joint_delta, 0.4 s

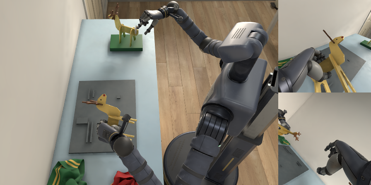R joints 37 40 -1 98 106 -65 -41, 572 -220 293, 40 67 -63, 29 56 78, 45, tips 15 6 125, 15 88 126, 6 44 74, -10 40 66, -21 39 59. L joints 1 58 22 123 80 -71 44, 469 315 190, 13 -63 -76, -99 -15 -3, 44, tips 16 -16 124, 21 -75 126, 4 -75 125, -12 -75 122, -28 -70 109. Torso joints 624. Base. Camera 131 728 1153, 26 -53 -81, -90 -44 0

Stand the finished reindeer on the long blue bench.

R501497496500496503501501t500499500i500501500m500500500r500500500l500500499 L424480603513507472490485t501473494i500516497m500508498r500503500l500500500 B500500470
